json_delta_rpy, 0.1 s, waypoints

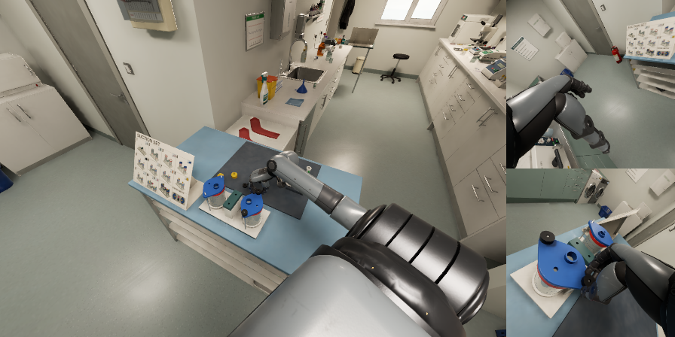R 505 -387 167, -1 -1 -100, 80 61 -1, 22, tips 17 26 123, 25 65 125, 6 64 125, -13 40 67. L 371 482 601, 0 0 -100, -100 0 0, 96, tips 17 13 122, 29 -106 123, 6 -107 125, -18 -107 121. Base. Head -38 45. Camera 114 -50 826, 56 -44 -71, -62 -79 0

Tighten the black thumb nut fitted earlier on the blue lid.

{"right": {"position": {"x": -0.4, "y": -0.4, "z": -0.3}, "rotation": {"roll": 0.0, "pitch": 0.0, "yaw": -2.0}, "grip": 0.07, "thumb": {"thumb_x": 0.0, "thumb_y": 3.3, "thumb_z": -0.1}, "index": {"index_x": 0.0, "index_y": -3.0, "index_z": -1.0}, "middle": {"middle_x": 0.0, "middle_y": -3.0, "middle_z": -2.0}, "ring": {"ring_x": -0.3, "ring_y": 0.6, "ring_z": -1.3}}, "left": {"position": {"x": -0.3, "y": -0.2, "z": 0.0}}, "base": {"forward": -0.6, "left": -0.2, "turn_left": 0.0}, "head": {"pan": 0.9, "tilt": 0.1}}
